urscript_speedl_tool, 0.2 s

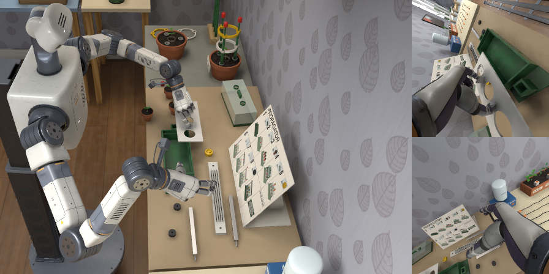R 39 1051 885, 31 57 76, 85 19 -49, 96, tips 15 -12 123, 24 105 124, 6 106 125, -10 40 66, -21 39 60. L 13 1374 1488, 43 90 8, -12 -3 99, 54, tips 15 0 125, 15 -93 126, 6 -45 62, -10 -42 56, -22 -42 51. Camera 2295, 5 71 70, 100 -7 0

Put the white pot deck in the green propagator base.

speedl(in_tool([0.000, 0.000, 0.000, 0.00, 0.00, 0.00]), a=5) # right
rq_move(0) # right
set_thumb([0.000, 0.000, 0.000]) # right
set_index([0.000, 0.000, 0.000]) # right
set_middle([0.000, 0.000, 0.000]) # right
set_ring([0.000, 0.000, 0.000]) # right
set_little([0.000, 0.000, 0.000]) # right
speedl(in_tool([0.088, -0.236, -0.061, -0.03, 0.07, 0.01]), a=5) # left
rq_move(152) # left
set_thumb([0.000, 0.000, 0.000]) # left
set_index([0.000, 0.000, 0.000]) # left
set_middle([0.000, 0.000, 0.000]) # left
set_ring([0.000, 0.000, 0.000]) # left
set_little([0.000, 0.000, 0.000]) # left
